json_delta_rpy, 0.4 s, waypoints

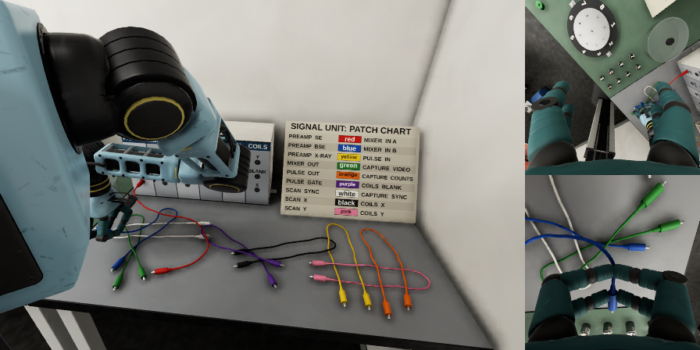R 368 -136 56, -2 -3 -100, -77 63 -1, 0, tips 19 -5 107, 19 6 108, -19 11 107, -19 -11 107. L 547 107 361, 0 0 -100, 29 -96 0, 112, tips 19 66 131, 19 -66 131, -19 -66 131, -19 66 131. Base. Camera -256 -198 520, 76 -44 -48, -49 -87 3

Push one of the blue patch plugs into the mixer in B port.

{"right": {"position": {"x": 39.1, "y": -41.9, "z": 1.7}, "rotation": {"roll": 0.3, "pitch": -0.6, "yaw": -46.7}, "thumb": {"thumb_x": 0.0, "thumb_y": 10.0, "thumb_z": -8.2}, "index": {"index_x": 0.0, "index_y": -15.7, "index_z": -14.4}, "middle": {"middle_x": 0.0, "middle_y": -15.2, "middle_z": -12.1}, "ring": {"ring_x": 0.0, "ring_y": 15.0, "ring_z": -12.0}}, "left": {"position": {"x": 0.3, "y": 0.2, "z": -0.2}, "rotation": {"roll": 0.1, "pitch": 0.0, "yaw": 0.0}}, "base": {"forward": 0.0, "left": 0.1, "turn_left": 0.0}}
